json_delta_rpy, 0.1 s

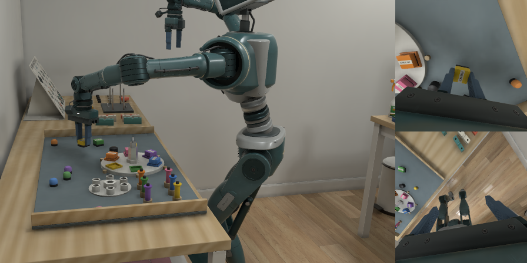R 378 -174 389, 0 0 -100, 0 -100 0, 110. L 530 329 70, 0 1 -100, 97 -24 0, 31. Base. Camera -329 1688 557, 29 -92 -27, -95 -31 4

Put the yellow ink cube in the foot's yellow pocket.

{"left": {"position": {"x": -20.8, "y": 10.1, "z": 3.8}, "rotation": {"roll": -0.1, "pitch": 0.0, "yaw": -1.4}, "grip": 0.20}}
